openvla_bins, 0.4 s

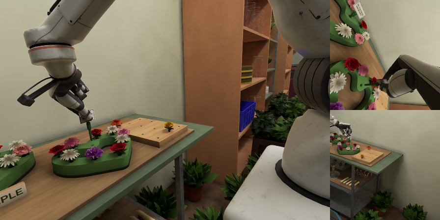R -278 20 634, 32 65 69, -79 -22 57, 0, tips 21 56 176, 23 75 178, 9 65 89, -15 61 79, -31 60 72. Base. Camera 318, -6 -97 -24

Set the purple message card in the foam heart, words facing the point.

129 133 129 128 128 128 0 128 128 128 128 128 128 128 128 128 128 128 128 128 128 128 128 128 128
